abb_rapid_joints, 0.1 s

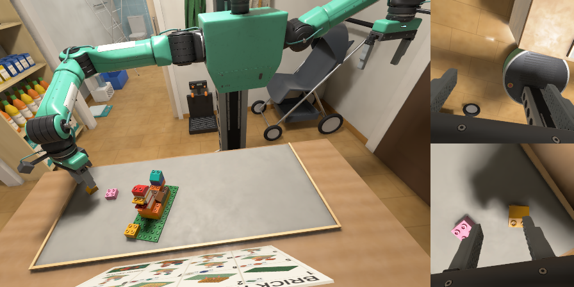R joints 103 90 -112 96 -92 78 40, 465 -636 79, 4 -1 -100, -56 -83 -1, 50. L joints -7 116 25 125 -59 88 -138, 397 368 320, 0 0 -100, 0 -100 0, 110. Torso joints 611. Base. Camera 954 -251 567, -76 9 -65, 17 98 -7
T_ROB_R: MoveAbsJ [102.7,90.1,-111.9,95.8,-92.0,78.5,39.8], vmax, fine, tool0;
T_ROB_R: g_MoveTo 50.3;
T_ROB_L: MoveAbsJ [-6.8,116.0,25.1,125.4,-59.1,88.1,-137.7], vmax, fine, tool0;
T_ROB_L: g_MoveTo 110.0;
Set_torso [611.1];
Set_base [0.0,0.0,0.0];

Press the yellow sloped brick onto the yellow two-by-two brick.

T_ROB_R: MoveAbsJ [101.5,91.7,-111.8,94.8,-91.2,78.6,46.7], vmax, fine, tool0;
T_ROB_L: MoveAbsJ [-6.9,116.1,25.1,125.4,-59.2,88.1,-137.7], vmax, fine, tool0;
